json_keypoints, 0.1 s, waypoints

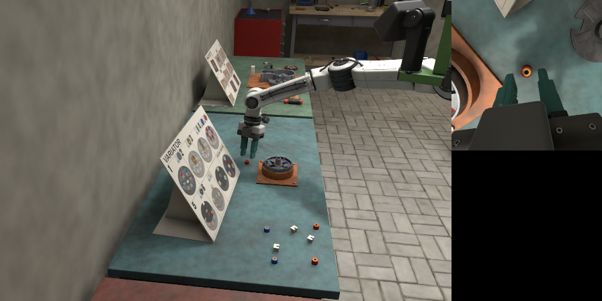R 983 -79 42, 1 19 -98, 100 -6 0, 32. Base. Camera 362 1235 799, 43 -78 -46, -87 -49 1
{"arm": {"points": [981.9, -101.7, 159.5, 957.2, -77.5, 41.8, 1009.0, -80.4, 41.7]}, "base": [0.0, 0.0, 0.000]}

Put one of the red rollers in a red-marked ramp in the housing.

{"arm": {"points": [981.4, -101.4, 137.0, 956.7, -77.1, 19.2, 1008.5, -80.1, 19.2]}, "base": [-0.5, -0.1, -0.001]}
